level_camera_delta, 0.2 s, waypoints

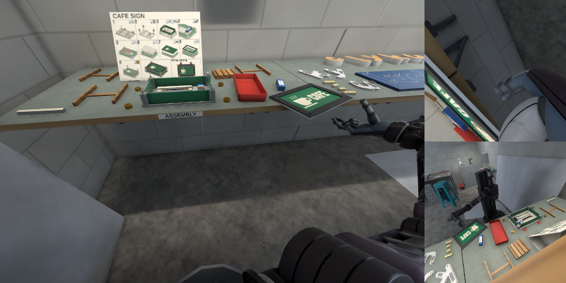R 474 269 454, -51 -39 77, -12 91 39, 81, tips 13 -10 103, 20 90 104, 5 89 106, -8 33 58, -18 32 53. Base. Head -28 42. Camera 1098, 0 67 74, 100 0 0

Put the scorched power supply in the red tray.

R500500500t500500500i500500500m500500500r500501498l500500499 B500500500
